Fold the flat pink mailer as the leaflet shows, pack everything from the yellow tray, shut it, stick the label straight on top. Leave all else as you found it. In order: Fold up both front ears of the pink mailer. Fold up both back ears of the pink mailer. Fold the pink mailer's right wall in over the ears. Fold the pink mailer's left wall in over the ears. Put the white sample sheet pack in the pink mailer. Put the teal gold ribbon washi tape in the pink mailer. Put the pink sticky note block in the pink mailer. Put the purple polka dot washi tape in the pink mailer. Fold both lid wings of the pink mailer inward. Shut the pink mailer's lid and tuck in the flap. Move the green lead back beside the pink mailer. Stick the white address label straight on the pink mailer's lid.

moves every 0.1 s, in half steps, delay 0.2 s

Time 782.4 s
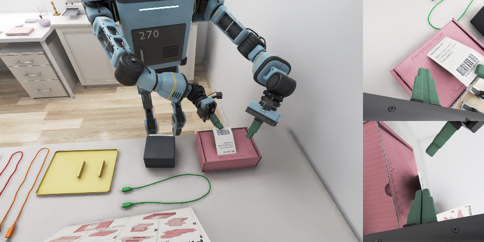C548 R544646375544516412502401483000e452601413 L566642362461582459433506574000e584599461

hold
hold
hold
R498500494 L477510492
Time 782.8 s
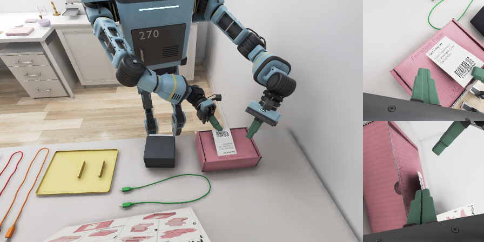C548 R544648375544516412502401483000e453602414 L566642362461582459433506574000e584599461

R493500490500502500500 L453520481
R493500490 L433526474
L430528473
L442528481
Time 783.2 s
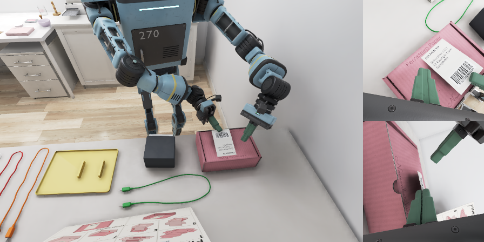C548 R543648374544516411502401483000e452602414 L558645358461582459433506574000e579600458

L461526486
L475524493
L481526497
L486528497
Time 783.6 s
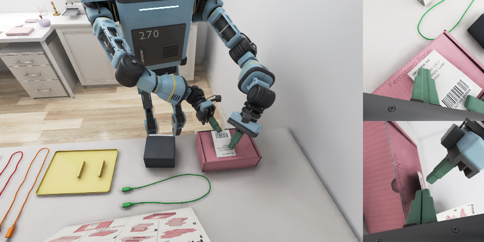C548 R543648374544516411502401483000e452602414 L548651355461582459433505574000e573603455

L488526498
L493516499
hold
hold
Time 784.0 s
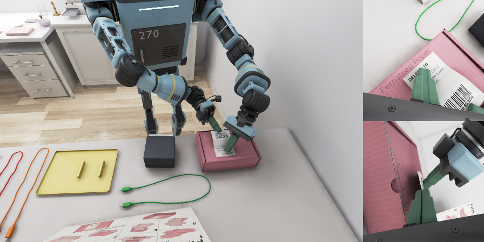C548 R542648373543516411502401483000e452602414 L546654355461582458433506574000e571604454

hold
R501498502500500500514
hold
hold
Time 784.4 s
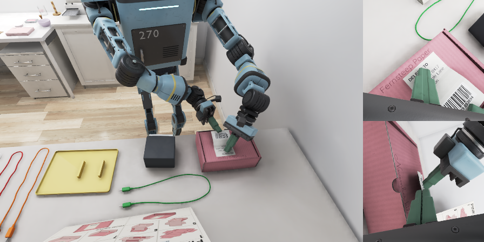C548 R542648374543516411502401483003e452602414 L546654355461582458433506574000e571604454

hold
R501500502e504492498
R499498518
R498496536
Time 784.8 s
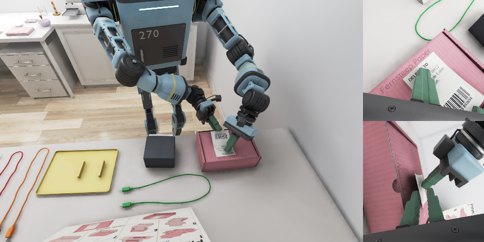C548 R542648374543516411502401483015e452601414 L546654355461582458433506574000e571604454

R496492547502500499500
R495486550504500500500
R498472555509500501500
R500462561512498502500e501478491
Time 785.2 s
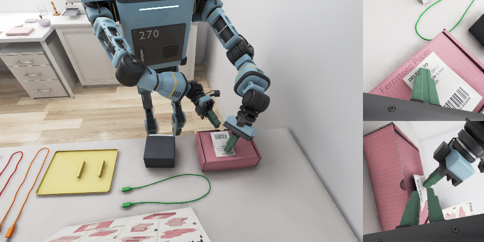C548 R542646384543518412502402481015e452601414 L546654355461582458433506574000e571604454

R502462556512498502500e505478491 L494502502
R500470541509500501500e505486496 L495490504
R499486522 L498486510
R501492508502500499500 L499484518
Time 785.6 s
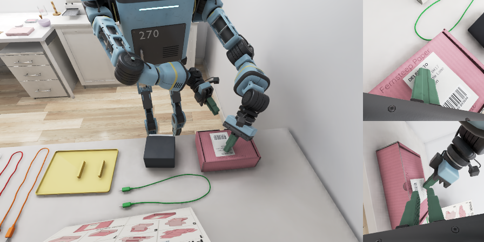C548 R541639396544525414503404473015e452598412 L545654355461582459433505574000e572604455

L497496534
L498500540
L497506534
L498512520
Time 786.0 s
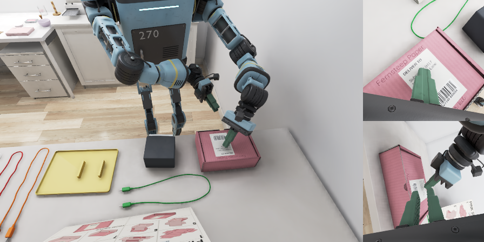C548 R541638397544526414503404473015e452598412 L545651360461582458433506574000e575605458

L498520510
L502522504
L501504502e504494498
L499488503
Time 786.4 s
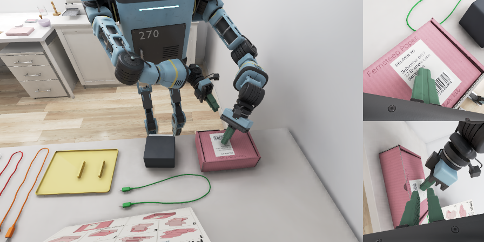C548 R541638397544526414503404473015e453598412 L544654364461582458433506574000e578609463

L498482510
L498488520
L499496533
L497500538
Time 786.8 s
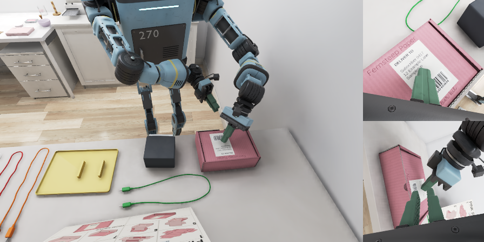C548 R541638397544526414503404473015e453598412 L544652367461582459433506574000e581608465

L497506534
L498512520
L499520509
L499524503
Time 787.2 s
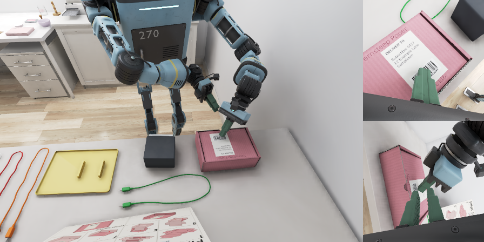C548 R541638397544526414503404473015e453598412 L544653373461582458433506574000e585610470

L500518500
hold
L501502502
L503490501
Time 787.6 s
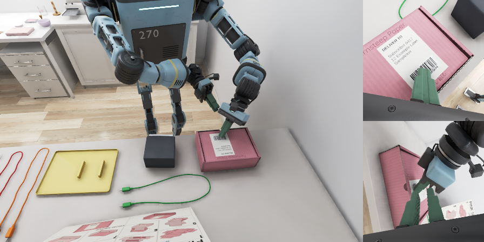C548 R541638397544526414503404473015e453598412 L544655374460582458433506574000e585611471

L503480501
L502474499
L503486501
hold
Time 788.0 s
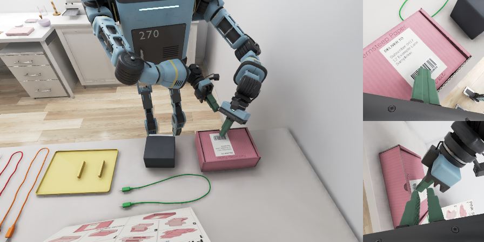C548 R541638397544526414503404473015e453598412 L544651374460582459433505574000e586609471

hold
hold
R497484508504500500540 L515478500500502500540
R496470515509502501540 L535456500500502500540
R499466518509502501540 L558440497500502500540
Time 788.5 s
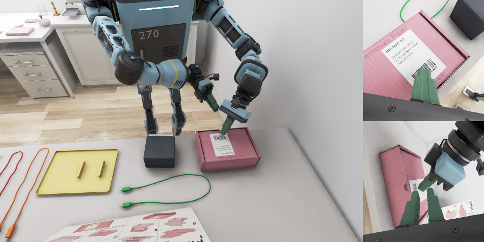C548 R541638397544526414503404472015e452597412 L544651374460582459434505575000e586609471

R498474516507500501540 L571442494500500500540
R499482509504500500535 L579440490500500500540
L574444490500500500532
L561454491
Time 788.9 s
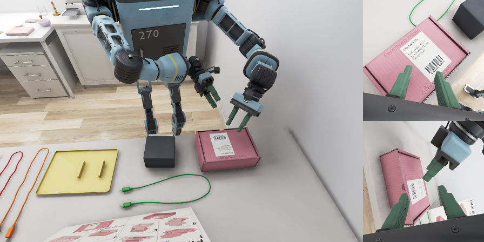C548 R541631401543531416503406467067e452595410 L558638373460582459434506575055e591601471

L544466492
L524482494
hold
hold
